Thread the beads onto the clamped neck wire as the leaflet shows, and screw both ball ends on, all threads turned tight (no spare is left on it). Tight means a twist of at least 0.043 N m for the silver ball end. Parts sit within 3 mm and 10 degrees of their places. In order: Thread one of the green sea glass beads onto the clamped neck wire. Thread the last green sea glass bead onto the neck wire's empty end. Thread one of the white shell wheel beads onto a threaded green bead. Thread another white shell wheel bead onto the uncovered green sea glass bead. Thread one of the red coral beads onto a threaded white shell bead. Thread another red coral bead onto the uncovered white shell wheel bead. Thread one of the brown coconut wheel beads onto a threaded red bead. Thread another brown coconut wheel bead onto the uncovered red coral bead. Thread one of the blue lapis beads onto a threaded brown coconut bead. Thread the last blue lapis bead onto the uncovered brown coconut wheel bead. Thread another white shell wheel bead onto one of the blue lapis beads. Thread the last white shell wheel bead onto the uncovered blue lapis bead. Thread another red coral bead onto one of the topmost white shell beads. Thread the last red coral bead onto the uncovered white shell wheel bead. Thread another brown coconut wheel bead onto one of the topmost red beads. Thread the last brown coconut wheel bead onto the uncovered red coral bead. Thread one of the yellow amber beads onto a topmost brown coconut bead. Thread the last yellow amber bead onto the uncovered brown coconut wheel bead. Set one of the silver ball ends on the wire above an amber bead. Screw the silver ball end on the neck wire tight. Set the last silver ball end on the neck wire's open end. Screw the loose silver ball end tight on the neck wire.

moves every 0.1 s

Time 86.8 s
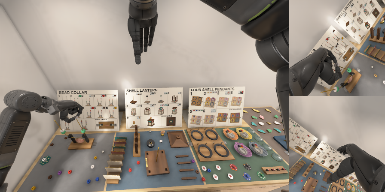C537 R494524337500600500494500600096t515488623i521606624m504606625r487607622l472604602e568507298 L410606341500600500463500407004t518468606i518439608m507456565r490459558l479459552e385604259 E497536

L501503499
L501505499
L501507498
L501510498
L501515499
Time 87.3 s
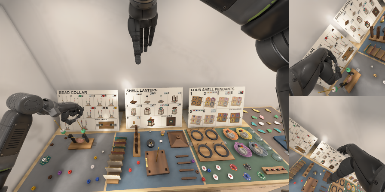C537 R494524337500600500494500600096t515488623i521606624m504606625r487607622l472604602e568507298 L410609340501600500463500407004t518468606i518439608m507456565r490459558l479459552e386606257 E497536

L501514500
hold
hold
L501499499t499498499i501504498m500499500r500499499
hold
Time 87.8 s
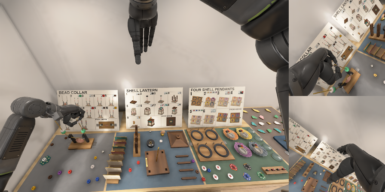C537 R494524337500600500494500600096t515488623i521606624m504606625r487607622l472604602e568507298 L410613341500600500463500407004t518468606i518440608m507456565r490458558l479459552e386607256 E497536

L501501499t499499500i500502499
L501504499t501500500i499500500m500501500r500501500
L501507499t501501500i500499500m500501500
L501506500t501502500i500498500
Lt500503500i500498500
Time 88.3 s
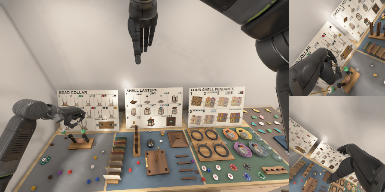C537 R494524337500600500494500600096t515488623i521606624m504606625r487607622l472604602e568507298 L410616340501600500463500407006t519469606i518438608m507456565r490459558l479459552e386608255 E497536

Lt500503500i500497500
L501494499t499504500i499497500
L501488499t499502500i499497500m500500504r500500503l500501502
L501480499m500500506r500501504
L501474499m500500506l500501505
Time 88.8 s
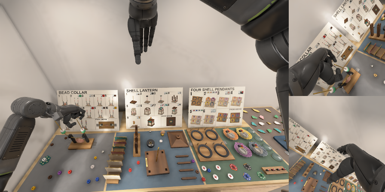C537 R494524337500600500494500600096t515488623i521606624m504606625r487607622l472604602e568507298 L410612341500600500463500407012t518473607i517434608m507457568r490459560l478460554e386607256 E497536

L501474499m500500505
L501481499m499500504r500500502l501501504
L501488499r500500502
Lr500500502
Lr500500502l500500501
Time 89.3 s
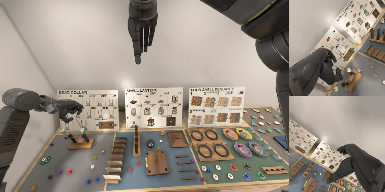C537 R494524337500600500494500600096t515488623i521606624m504606625r487607622l472604602e568507298 L410604340500600500463500407013t518473607i517433608m506457574r490460564l479461559e385603260 E497536

Lr500500502
Lr500500502
Lt500500501i500499502
Lt500506509i498491510
Lt500520517i497477517
Lt499531516i498469513
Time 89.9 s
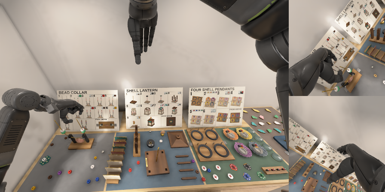C537 R494524337500600500494500600096t515488623i521606624m504606625r487607622l472604602e568507298 L410604340500600500463500407024t518479616i515423619m506457574r490460566l478461559e385603260 E497536

Lt498531508i500475505
Lt498521500i501486499
Li501492499
Lt499504499
hold
hold
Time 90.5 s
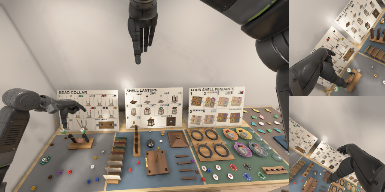C537 R494524337500600500494500600096t515488623i521606624m504606625r487607622l472604602e568507298 L410604340501600500463500407072t515512623i515394624m506457574r490460566l478461559e385603260 E497536

hold
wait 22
L506500497500502501500t500499500i499505501
L513502493500505501500t500494501i499513502
L524506488500509501500t500489501i500517501e506509497
L533510483501513502500t500485501i500514501e507512495
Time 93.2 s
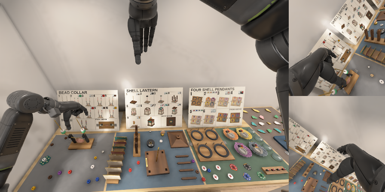C537 R494524337500600500494500600096t515488623i521606624m504606625r487607622l472604602e568507298 L417606338499600500455500411056t515504624i515409625m506457574r490460566l478461559e386605259 E497536

L541513478502516502500t500487500i500512500e508514493
L547516475502519502500t500488500i500513500
L549517474502520502500t500487500i500512500
L549517474502519503500t500487500i500512500
L549518474502519502500t500489500i500511500
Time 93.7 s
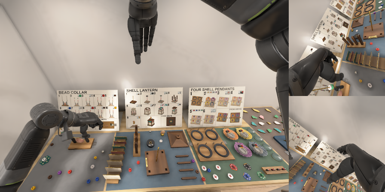C537 R494524337500600500494500600096t515488623i521606624m504606625r487607622l472604602e567507298 L438614327495600505431500428030t515486624i515425625m506457574r490460566l478461559e390611256 E497536

L549519475502520502500t500491500i500505500
L548520476503520502500t500491500i500505500
L547521477503519502500t501500500i500504500e518516497
L544522479503519501500t501497499i501510498m500500498r500499498l500499498
L543523480503519501500t500497500i500502500m500500501r500499500l501500500
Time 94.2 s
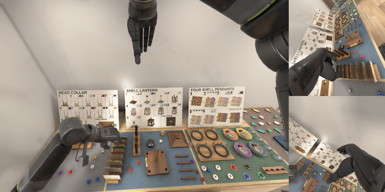C537 R494524337500600500494500600096t515488623i521606624m504606625r487607622l472604602e567507298 L461625315494599511410500456017t516477624i515435625m506457573r490460566l478461559e398619255 E497536

L541525482503519501500t500497500i500502500m500500501
L539526485504519501500t500494499i500504499m500500499r500500499l501500499
L536529488504519500500t499498500i499498500m500499500r500501501l500500501
L533531491504519500500
L529532495504518500500r500500501
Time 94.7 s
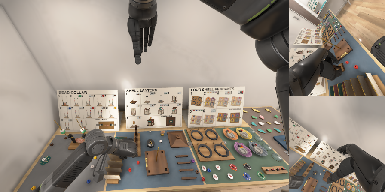C537 R494524337500600500494500600096t515488623i521606624m504606625r487607622l472604602e567507298 L481640309498598519401500489011t515472624i515435625m506456573r490460566l479461559e405624254 E497536

L524532498504517500500m500500501
L518530501503515500500e510506500
L512526503502513499500
L508520504501509499500
L505515505501505500500
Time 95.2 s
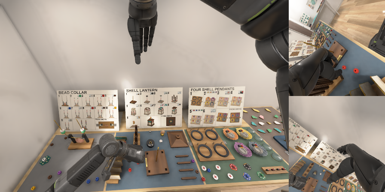C537 R494524337500600500494500600096t515488623i521606624m504606625r487607622l472604602e567507298 L490655310503597523401500515012t515473624i515434625m506456574r490460566l479461560e410626255 E497536

L504510504501503500500
L503507503
hold
L501501500
hold
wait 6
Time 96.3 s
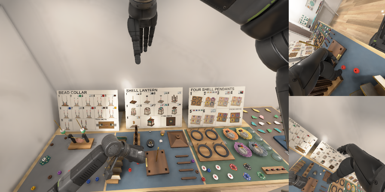C537 R494524337500600500494500600096t515488623i521606624m504606625r487607622l472604602e567507298 L491658311504597524401500516012t515473624i515434625m506456574r490460566l479461560e411627255 E497536

L499504499
L498510498
L498514498
L499513499
L500510500
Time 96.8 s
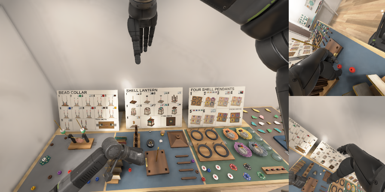C537 R494524337500600500494500600096t515488623i521606624m504606625r487607622l472604602e567507298 L490664311504597524401500516012t515473624i515434625m506456574r490460566l479461560e411627254 E497536

L501505500
L501502499
hold
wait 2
Lt500495500i500505500
hold
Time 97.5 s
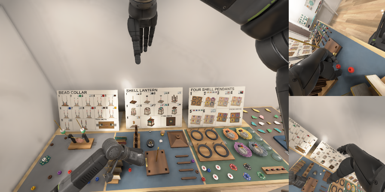C537 R494524337500600500494500600096t515488623i521606624m504606625r487607622l472604602e567507298 L490665311504597524401500516011t515472624i515434625m506456574r490460566l479461560e411627253 E497536

hold
Lt500496500i500505500
Lt500496500i500505500
Lt500496500i501506500
Lt501497499i501504498l500500499
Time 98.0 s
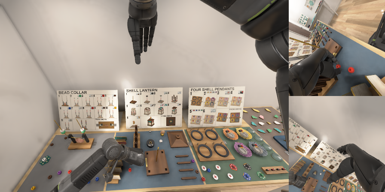C537 R494524337500600500494500600096t515488623i521606624m504606625r487607622l472604602e567507298 L490665311504597524401500516004t515467625i515439626m506456574r490460566l479461560e411627253 E497536

Lt501496498i501505497m500500497r500500497l500500497
L500497500i501503498
L500491499500499500500t500493498i500505499m500500497r500500497
L498482498500497500500t500493499m500500497r500500497l501499498
L495474496500493500500m500500497r500499498
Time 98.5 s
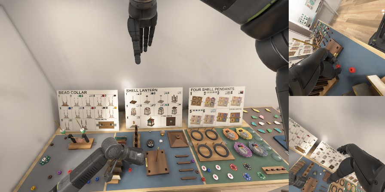C537 R494524337500600500494500600096t515488623i521606624m504606625r487607622l472604602e567507298 L490662311504597524401500515002t515466624i516440625m506456571r490460562l479461557e410627253 E497536

L489466495500488500500
L484461494500484500500e491498491
L479459495500482500500e491498491
L477460498500480500500
L473462501500480501500t501494498i501507498m500500499r500500499l500500499
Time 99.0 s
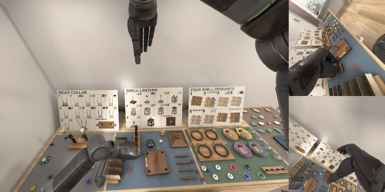C537 R494524337500600500494500600096t515488623i521606624m504606625r487607622l472604602e567507298 L482645309498597524400500490002t515466624i516441626m506456569r490459561l479460556e405626250 E497536

L472465503499480501500i501508498
L469467505500480500500t501493498m500500498r499499498l500500498
L467469506500480500500t501491498i501508498m500500497l500499498
L463470507500480501500r500499498
L460471509500480501500t502491498r500499498e487490502
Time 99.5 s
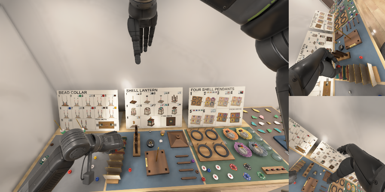C537 R494524337500600500494500600096t515488623i521606624m504606625r487607622l472604602e567507298 L463626311489597521412500452002t515466624i516441626m506456566r490458559l478459553e399621250 E497536

L456472512500480500500t501493498i501507498m500500499e486489501
L454474514499481500500i501508498
L452476515500482501500t501493498i501507498
L448478517500482501500t501494498
L448481517500484501500i501506498m500500501r500501501
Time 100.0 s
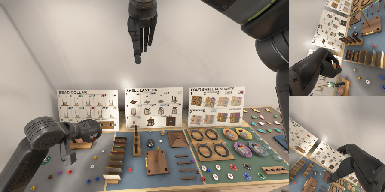C537 R494524337500600500494500600096t515488623i521606624m504606625r487607622l472604602e567507298 L438613318482597516433500426002t515466625i516441626m506456565r490457558l479459553e390614249 E497536

L449483517500486501500t501495498i501505498m500500502l500501501e486487497
L448485518500487501500r500501502
L448486519500488500500t501494499l500501502
L448487520500489500500
L448488520500491501500
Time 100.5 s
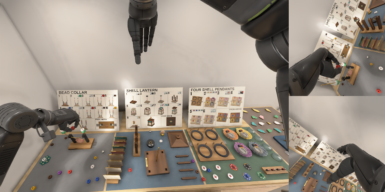C537 R494524337500600500494500600096t515488623i521606624m504606625r487607622l472604602e568507298 L411606328480597511452500412002t515466625i516441626m506456567r490459560l478460555e383607248 E497536

L449489520500492501500i501506498
L453490519501493501500t501493498i501507498l501500499e493489505
L460492516501495501500t501492498r500500499l501499499e496491505
L468493512500497501500t501491497i501508498m500500499r500499498l500499498e496492505
L477494509500498500500m500500498
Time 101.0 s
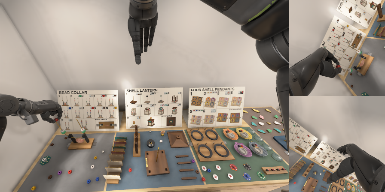C537 R494524337500600500494500600096t515488623i521606624m504606625r487607622l472604602e568507298 L389602336478597509461500408002t515466625i516441626m506456567r490459560l479460554e379601251 E497536

L486497506500498500500t501493498i501507498
L493498503501499501500t501496499i501506498m500500499
Lm500500501r500501501l501500501
Lt501495499m500500502
Li500505499r500501502
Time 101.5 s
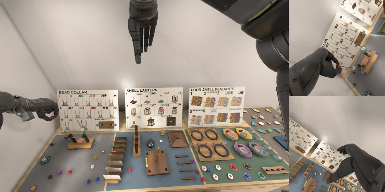C537 R494524337500600500494500600096t515488623i521606624m504606625r487607622l472604602e568507298 L383601338478597509463500407002t515466625i516441626m506456566r490459559l479459554e379600251 E497536

hold
L501498499
hold
L502497499
hold
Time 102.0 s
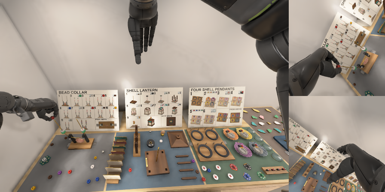C537 R494524337500600500494500600096t515488623i521606624m504606625r487607622l472604602e568507298 L383601338477597509463500407002t516466625i516441626m506456567r490459560l479459554e379599251 E497536

hold
hold
L503499498
L505500496
L505500497
hold
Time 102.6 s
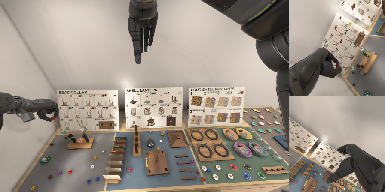C537 R494524337500600500494500600096t515488623i521606624m504606625r487607622l472604602e568507298 L385601338477597509463500407002t516466625i516441626m506456567r490459560l479459554e379600251 E497536

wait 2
L501499499
L501500499
L501503499
L501506499
L501510499
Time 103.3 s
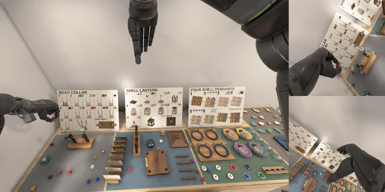C537 R494524337500600500494500600096t515488623i521606624m504606625r487607622l472604602e568507298 L385602338477597509463500407002t516466625i516441626m506456567r490459560l479459554e379601250 E497536

L501511499
L501513499
L501512499
L502507500
Lt499495498i501506498m500501501l500501501
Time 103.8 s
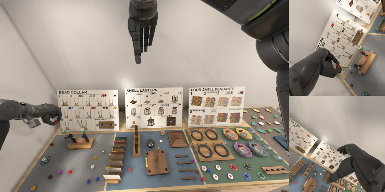C537 R494524337500600500494500600096t515488623i521606624m504606625r487607622l472604602e568507298 L385609338477597509463500407002t516466625i516441626m506456567r490459560l479459554e380603248 E497536

L501499499
hold
L501499499t500496499i500504499
L501502499t501499500i500501500
L501506499t501500500i500499500
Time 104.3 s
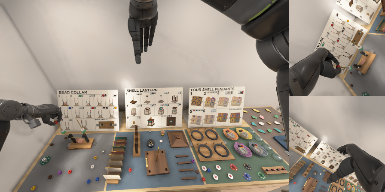C537 R494524337500600500494500600096t515488623i521606624m504606625r487607622l472604602e568507298 L385610338477597509463500407002t514466624i516441626m506457568r490459560l478460555e380604247 E497536

L501506499t501501500i500499500
L501504500t500502500i500498500
Lt500503500i500497500
L501498499t500506500i499494500m500500501r500500501
L501491499t500505500i499494500m500500502r500500502l500500502
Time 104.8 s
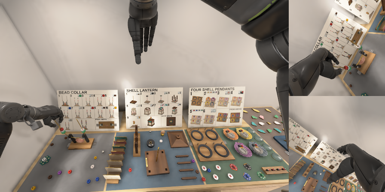C537 R494524337500600500494500600096t515488623i521606624m504606625r487607622l472604602e568507298 L385612338478597509463500407008t515470624i516437626m506457568r490459561l478460555e381605247 E497536

L501484499t500503500m500501503r500501504l500501503
L501476499i500498499m500501503r500501504l501501504
L502472499m500500502r500500502
L502476500m500500502r500500502
L501484499l500500501
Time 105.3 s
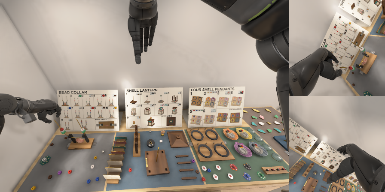C537 R494524337500600500494500600096t515488623i521606624m504606625r487607622l472604602e568507298 L385601338477597509463500407012t515473624i515433625m507457572r490460565l479461559e378600251 E497536

L500491499m500499502
hold
hold
Li500501500
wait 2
L502499499
hold
L502499500
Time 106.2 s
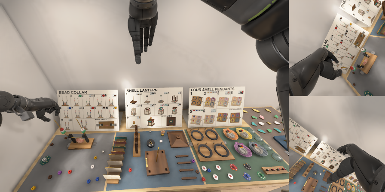C537 R494524337500600500494500600096t515488623i521606624m504606625r487607622l472604602e568507298 L385600338477597509463500407013t515473624i515434625m507456574r490460566l479461560e378599251 E497536

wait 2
L501499499
Lt500501500i499498501
Lt500509501i499488502
Lt500523502i499475502
Lt500533500i500468499
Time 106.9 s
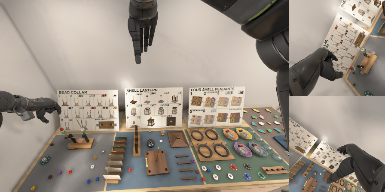C537 R494524337500600500494500600096t515488623i521606624m504606625r487607622l472604602e568507298 L385600338477597509463500407036t515487626i514415628m507456574r490460566l479461560e378599251 E497536

Lt500531497i501473496
hold
hold
hold
hold
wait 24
